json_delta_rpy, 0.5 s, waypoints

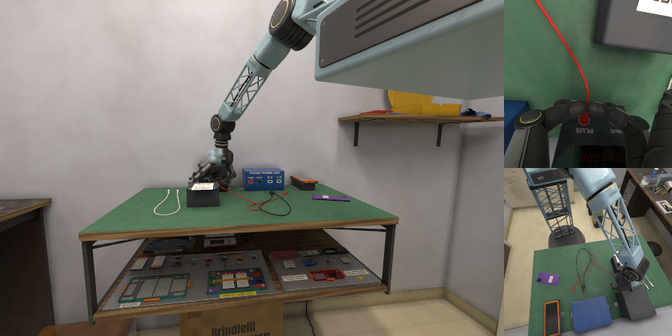R 944 165 869, 17 4 -99, 18 98 6, 0, tips 0 -15 159, 30 125 156, 0 7 161, -30 126 155. Camera -80 423 1076, 92 -38 -12, -38 -92 1

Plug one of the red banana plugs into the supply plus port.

{"arm": {"position": {"x": -1.1, "y": -2.7, "z": 1.8}, "rotation": {"roll": -0.1, "pitch": -1.2, "yaw": 0.5}, "thumb": {"thumb_x": 0.0, "thumb_y": 4.6, "thumb_z": -2.1}, "index": {"index_x": 0.0, "index_y": 2.6, "index_z": -2.7}, "middle": {"middle_x": 0.0, "middle_y": -12.9, "middle_z": -8.9}, "ring": {"ring_x": 0.0, "ring_y": 0.1, "ring_z": -0.1}}}
